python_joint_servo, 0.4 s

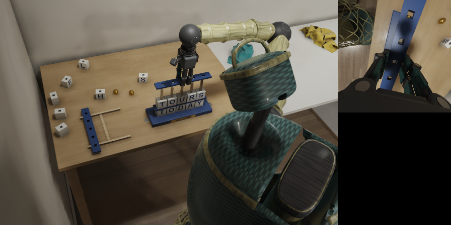R joints 114 73 90 136 -69 -100 7, 476 -297 229, 0 0 -100, 85 -53 0, 35. Torso joints 588. Base. Camera -58 623 1178, 36 -56 -75, -80 -60 6
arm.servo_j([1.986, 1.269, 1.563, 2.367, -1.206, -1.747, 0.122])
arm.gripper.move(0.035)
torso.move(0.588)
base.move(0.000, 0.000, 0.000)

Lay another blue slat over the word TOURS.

arm.servo_j([1.974, 1.273, 1.549, 2.373, -1.227, -1.731, 0.120])
arm.gripper.move(0.025)
